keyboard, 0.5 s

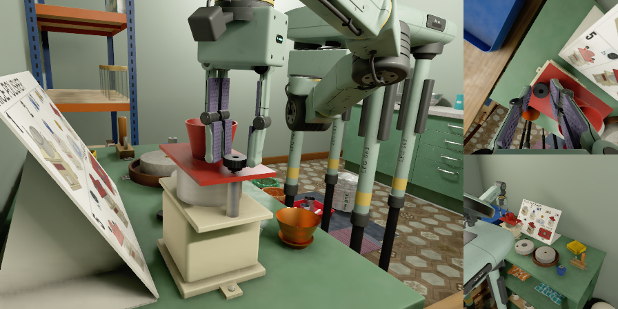R 10 88 360, 0 100 0, -88 0 47, 34. Base. Camera 1135, 1 26 97, 100 -5 0

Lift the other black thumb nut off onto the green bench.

> e58
